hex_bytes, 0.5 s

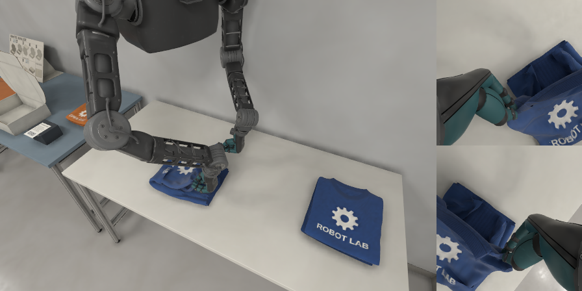R -90 795 625, -73 58 36, 52 81 -25, 0, tips 17 43 123, 22 52 126, 3 46 125, -12 46 122. L 22 790 818, -73 58 36, -52 -81 27, 0, tips 16 -37 125, 22 -50 125, 4 -47 125, -13 -47 122. Base. Camera 1745, 0 69 73, 100 0 0

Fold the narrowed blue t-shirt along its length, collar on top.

80A73390D800800800FFF8008008008008008008008008008008008008058C6912800800800FFF80080080080080080080080080080080080094C87E804
